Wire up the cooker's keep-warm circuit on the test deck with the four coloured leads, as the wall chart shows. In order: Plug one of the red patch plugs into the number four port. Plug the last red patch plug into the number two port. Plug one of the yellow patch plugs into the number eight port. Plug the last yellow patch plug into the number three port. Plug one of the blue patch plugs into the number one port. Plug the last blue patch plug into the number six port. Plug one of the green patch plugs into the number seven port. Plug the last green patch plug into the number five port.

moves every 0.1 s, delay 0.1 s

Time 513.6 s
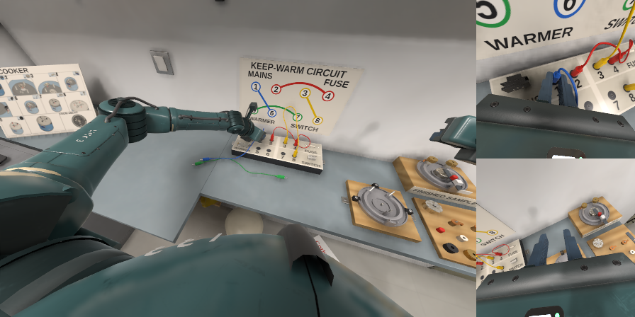C546 R620561324543559569585500447030e634524221 L526613392555566552568500427012e434553328 E518547

hold
L500507499498500502500
L500513500
L499518500498500503500
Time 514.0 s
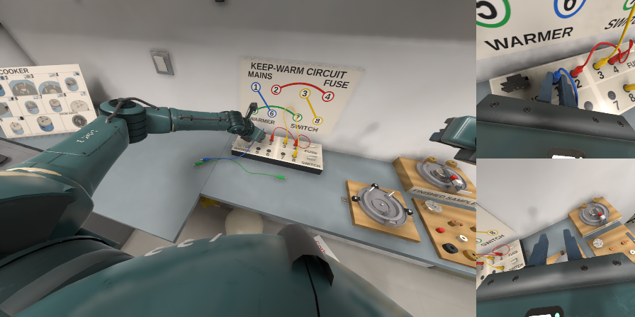C546 R620561324543559569585500447030e634524222 L526613393554566551568500427012e435553328 E518547

L499523500497500503500
L499522500
L499519500
L499512499498499503500
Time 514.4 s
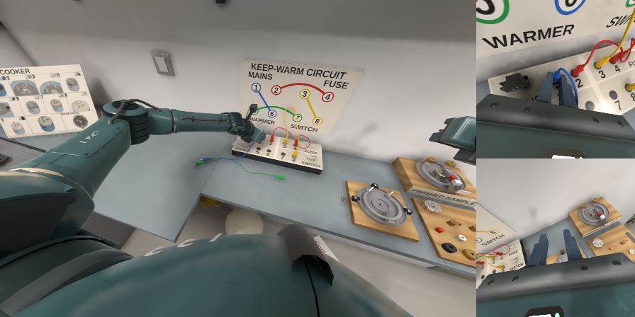C546 R620561324543558569585500447030e634524222 L527614393555566551568500427012e436554329 E518547

L499504499498499502500
L499501499499500501500
L500499499
L500498499
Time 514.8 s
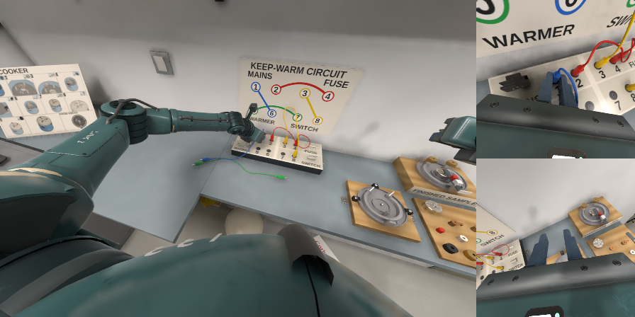C546 R620561324543559569585500447030e634524221 L526614392554567551569500427012e435554328 E518547

hold
hold
L499499499500500500517
L498498498
L493491493
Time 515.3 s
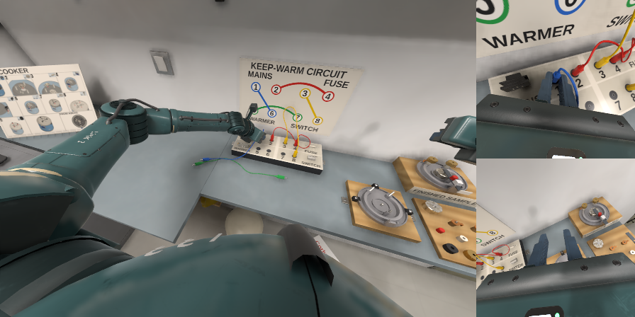C546 R620561324543559569585500447030e634524221 L526614392554567551569500427023e434554327 E518547

L487482488
L481475483
R500500500 L477472479499500501500e469481494
L475471478496503508500
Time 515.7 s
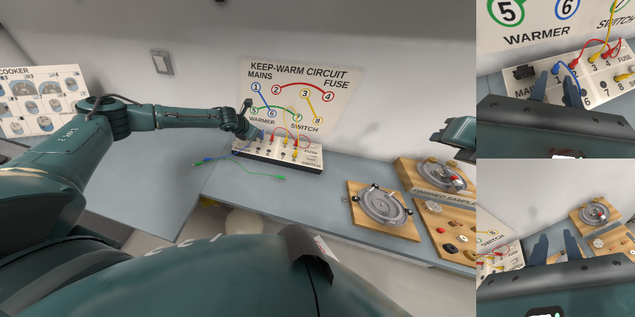C546 R620561324543559569585500447030e634524221 L518604384553567551569501427029e422548325 E518547

L473472478492505516500
L471474479489507522500
L467477481488508525500
L462484483487509526500
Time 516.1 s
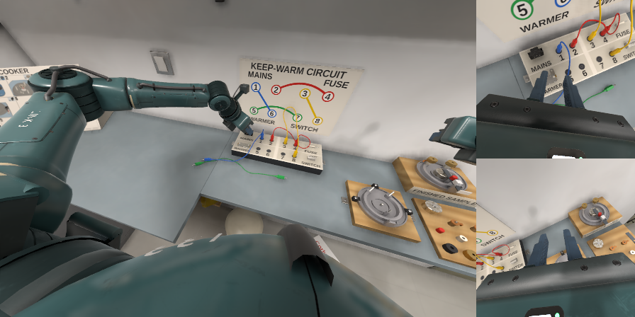C546 R620561324543559569585500447030e634524221 L505592375534587536560509421029e418533324 E518547

L458492485487509526500
L457502488487509526500
L457510491487508526500
L459517494487508526500
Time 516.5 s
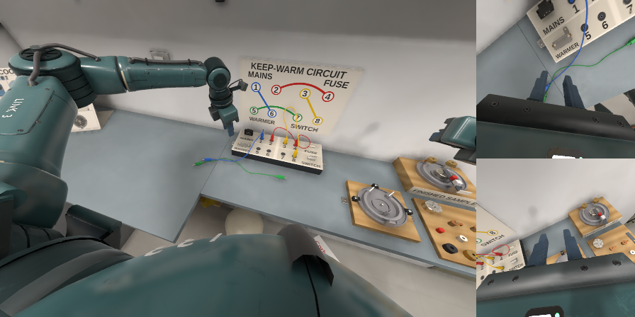C546 R620561324543559569585500447030e634524221 L486592369501599515545513411029e420528324 E518547

L462521495488508526500e522498507
L465526496488508527500
L469527497488508526500
L476528497488509526500
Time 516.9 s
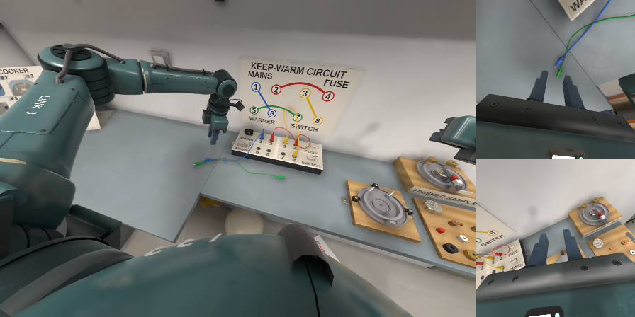C546 R620561324543559569585500447030e634524221 L471603367464593498528509405029e431530328 E518547

L482527498488508525500
L489521499490507521500
L494513499493505516500
L498506500497503508500
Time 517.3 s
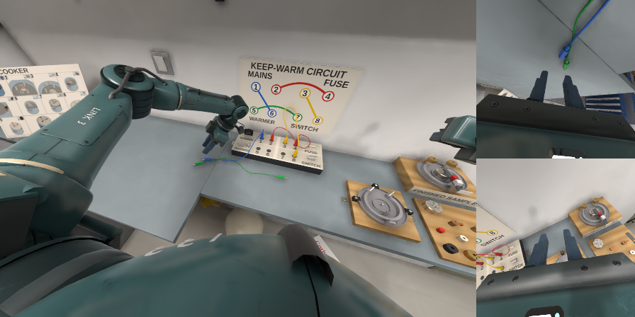C546 R620561324543559569585500447030e634524221 L465612366436576489517500401029e446539330 E518547

L499502500
L499500500500500500500
hold
L501500500
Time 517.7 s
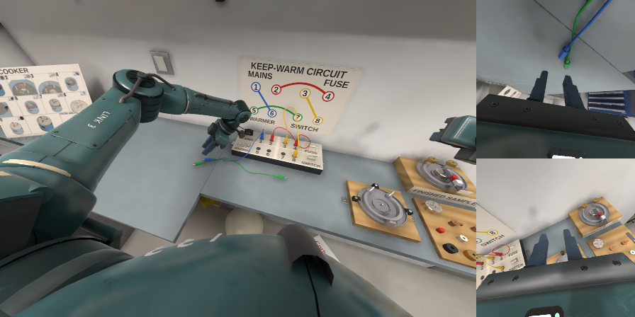C546 R620561324543559569585500447030e634524221 L465613366434574489516500401029e447539330 E518547

hold
hold
L502509499500505500494
L505518497500509500500
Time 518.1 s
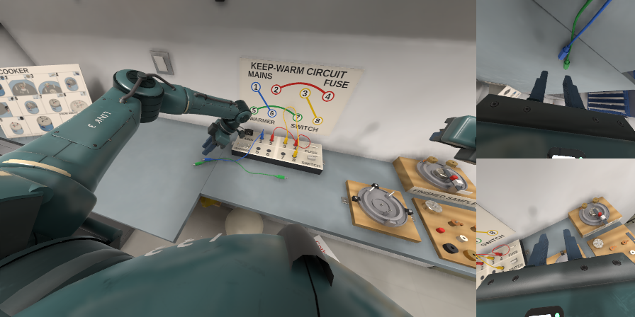C546 R620561324543559569585500447030e634524221 L465614366434574492513500401029e447540330 E518547

L505523497500509500500
L503524498500508500500
L502519499500505500500e505507499
L500512499e505505500
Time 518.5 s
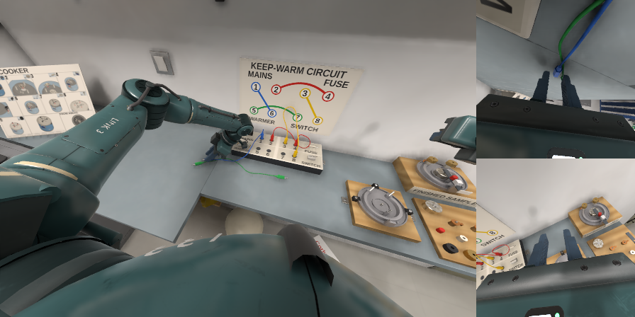C546 R620561324543559569585500447030e634524221 L467624365433574499501500400023e450544330 E518547

L500505500e503501500
L500503500e501501500
hold
hold
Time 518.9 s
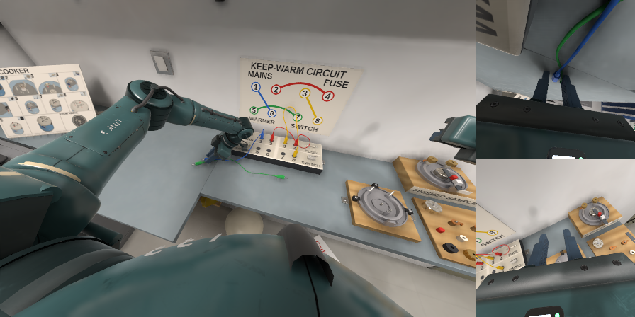C546 R620561324543559569585500447030e634524222 L467624365433574499501500400023e450544330 E518547

L500503500500500500477
hold
hold
hold
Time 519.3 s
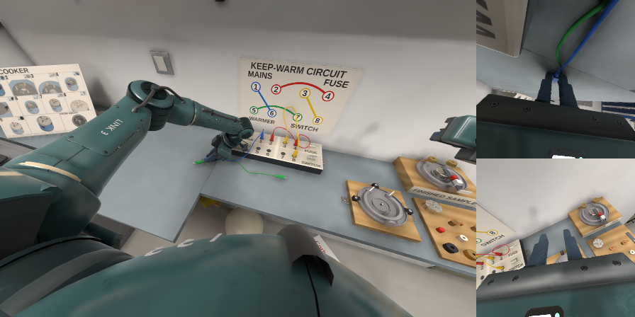C546 R620561324543559569585500447030e634524222 L467624365432574499501500400013e451545330 E518547

hold
hold
L502497500502498490500
L506489500504496481500
L514478498506494476500
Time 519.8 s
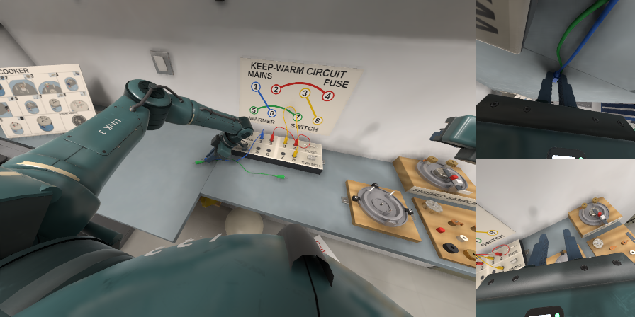C546 R620561324543559569585500447030e634524221 L468623365440580500503502400012e443541330 E518547

L523471496506493474500
L533471495506493473500
L539475495506493473500e477488495
L543480497506494474500
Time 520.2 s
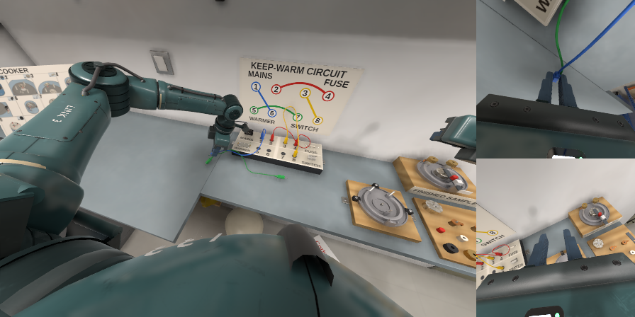C546 R620560324543559569585500447030e634524221 L480611364476597505516509402012e429533328 E518547

L546485498506494473500
L547490500507493473500
L548493502507493473500
L548496504506494473500e495512499
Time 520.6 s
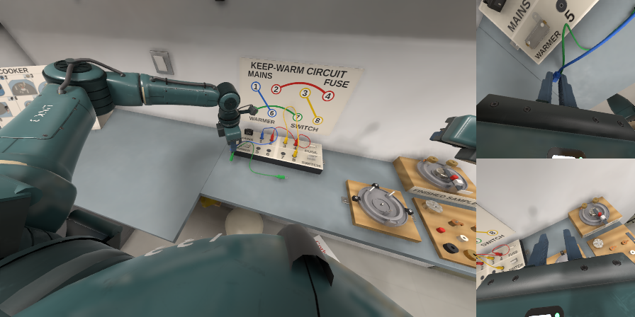C546 R620560324543559569585500447030e634524221 L500605363515598515530510405012e424536326 E518547

Re500499500 L547500507506494473500e499514500
L545502510507493473500
L542504512507493473500
L534505513506495477500
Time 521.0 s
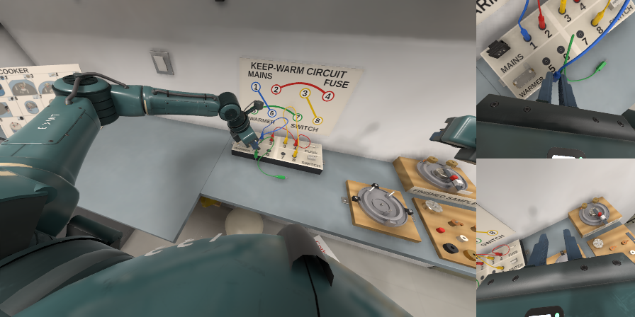C546 R620561324543559569585500447030e634524221 L521604367550582528542505409012e424544326 E518547

L526505512504496483500
L518505508502498491500
L510504505501499497500
L504503503
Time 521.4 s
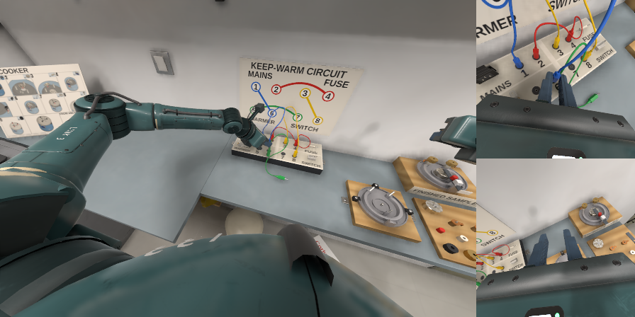C546 R620561324543559569585500447030e634524221 L531606372565568534547500412012e427550326 E518547

hold
hold
hold
hold
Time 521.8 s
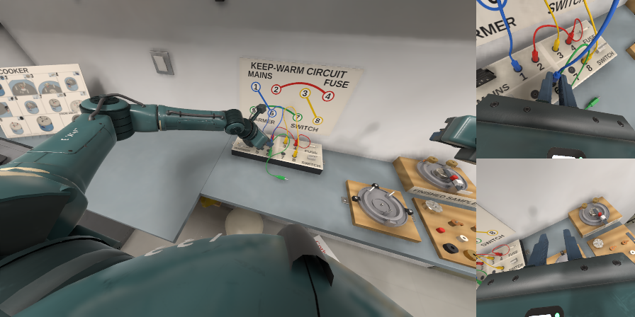C546 R620561324543559569585500447030e634524221 L532606372565568535547500412012e428550327 E518547

hold
L499500500
hold
L499500501
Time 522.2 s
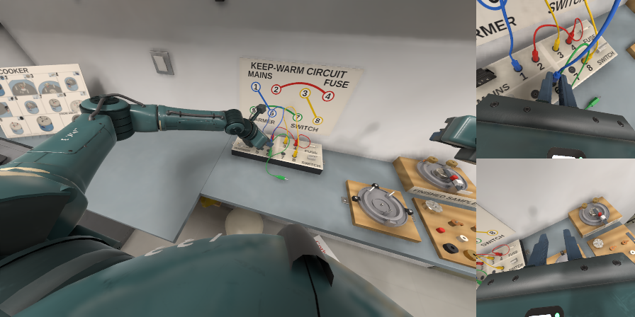C546 R620561324543559569585500447030e634524221 L531606372565568535547500412012e427550327 E518547

hold
hold
hold
L500504499
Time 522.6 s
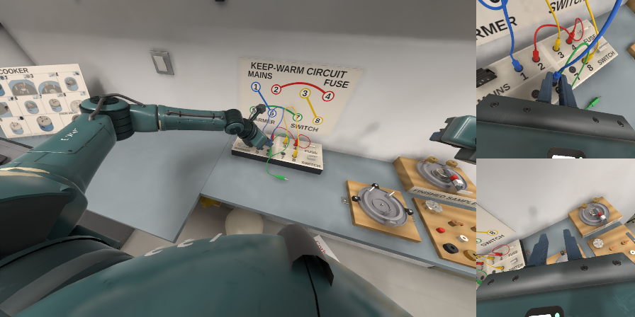C546 R620561324543559569585500447030e634524221 L531606372565568535547500412012e428550327 E518547

L501508499
L500509500
L499508500
L500509499
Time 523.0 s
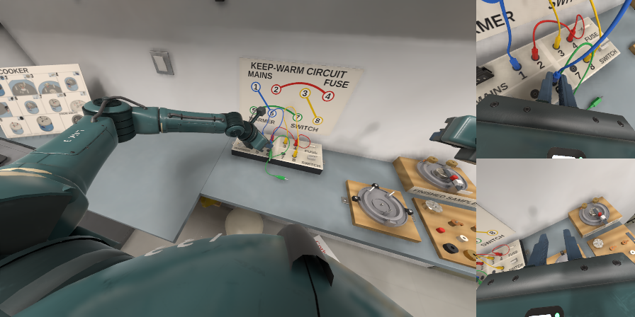C546 R620561324543559569585500447030e634524221 L531610372565568535547500412012e428552326 E518547

L500509499
L499506500
hold
hold
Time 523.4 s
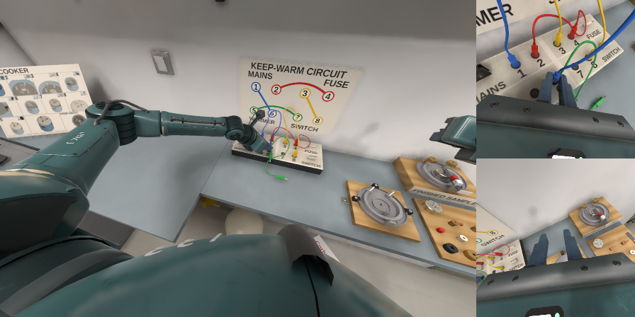C546 R620561324543559569585500447030e634524222 L532611372565567535547500412012e428554326 E518547

L500511500499500502500
L500517500e506502501
L500519500499500503500
L499523500
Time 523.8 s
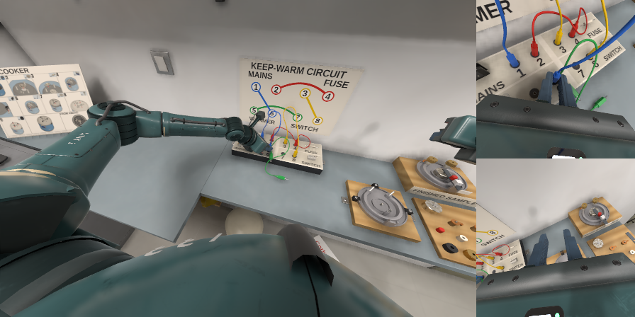C546 R620560324543559569585500447030e634524222 L532613373565567535547500412012e430554327 E518547

L499521500
L499519500
L499512499498500503500
L499504499498500502500
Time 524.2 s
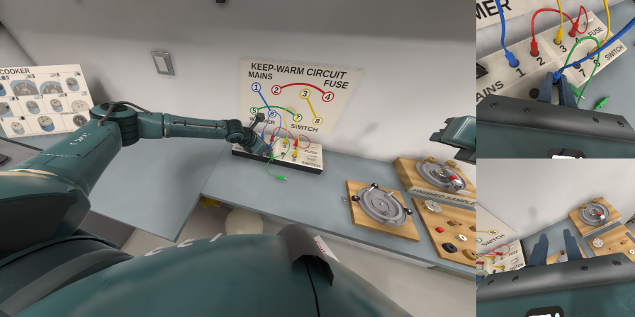C546 R620561324543559569585500447030e634524222 L532614373566566536547501412012e429554327 E518547

L499501499
L499498499499500501500
hold
hold
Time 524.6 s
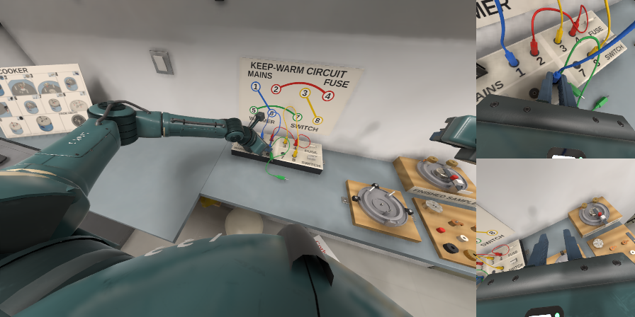C546 R620561324543559569585500447030e634524221 L532614372565567535547500412012e429554326 E518547

L499499499500500500517
hold
L498498499
L497496499
L492491496
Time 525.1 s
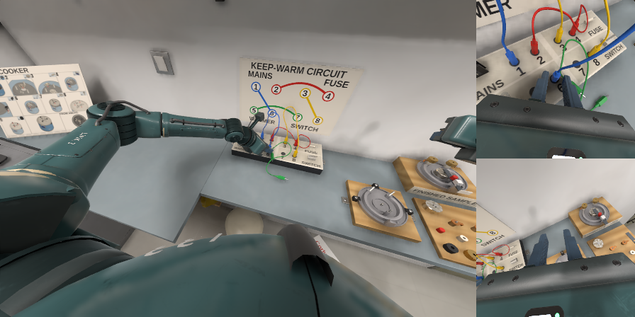C546 R620561324543559569585500447030e634524221 L531613372565567535547500412029e428554326 E518547

L486484492
L480479489
L477476488
L480479490
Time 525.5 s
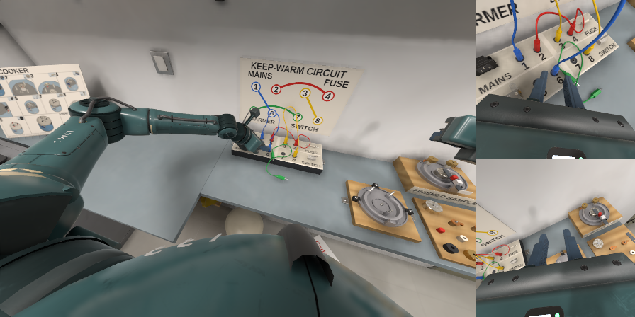C546 R620561324543559569585500447030e634524221 L524606368565567535547500412029e418549323 E518547

L485484492
L492492496
L498498499
hold
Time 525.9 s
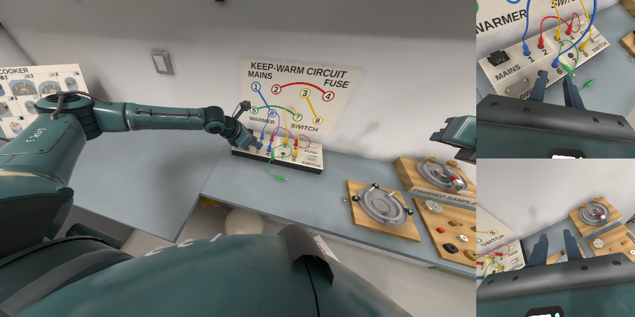C546 R620561324543559569585500447030e634524221 L519600365565567535547500412029e413547321 E518547

L500500500
L500500499499499500500
L504498496492494497500
L509497493485489494500e506499503
L512497490477484493500
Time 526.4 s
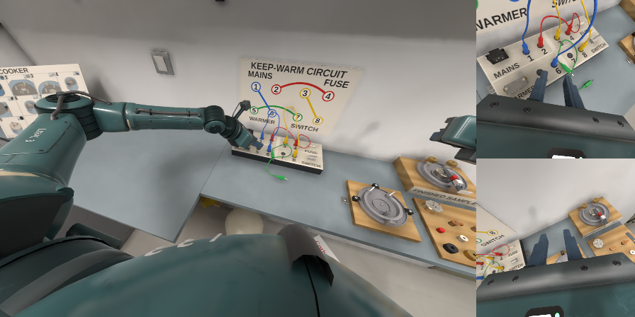C546 R620561324543559569585500447030e634524221 L520599364566568533552491415029e414547322 E518547

L514496487472480492500
L515497486470478492500
L515498486469477493500
L516499486469477495500
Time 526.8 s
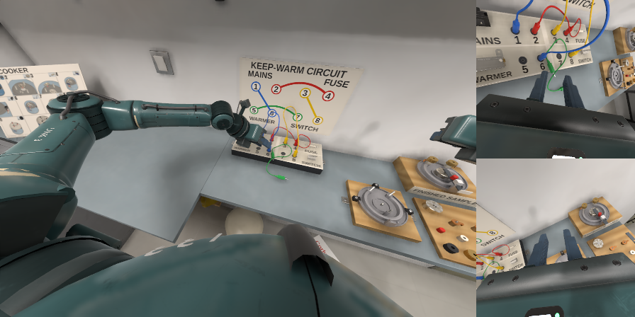C546 R620560324543559569585500447030e634524221 L526598358566572523570453447029e419549324 E518547

L516499486469477496500
L515501485469477497500e514503504
L514503485470477498500e515502504
L514505486470477500500e516502504
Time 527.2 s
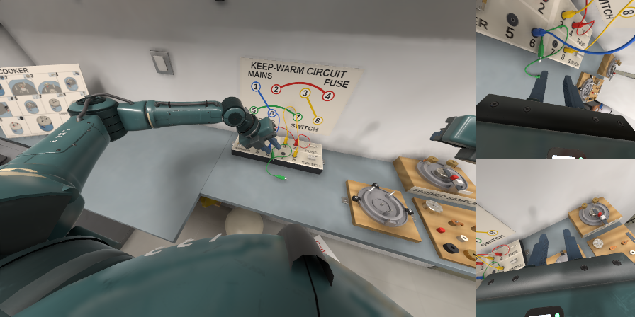C546 R620561324543559569585500447030e634524221 L533598352564576511576435502029e426551326 E518547

L513508487470476501500
L512510488470476502500
L510512489470476504500
L508514491471475505500
